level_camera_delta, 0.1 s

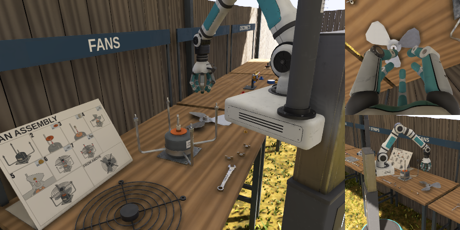R 143 316 1212, 0 100 -1, -90 0 43, 46, tips 0 -31 147, 29 -9 147, 18 25 147, -18 25 147, -29 -9 146. Base. Camera 526, -2 35 94, 100 6 0

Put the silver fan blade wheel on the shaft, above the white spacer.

R516540535501500500499t500500500i500500500m501500500r501500500l500500500 B500500500
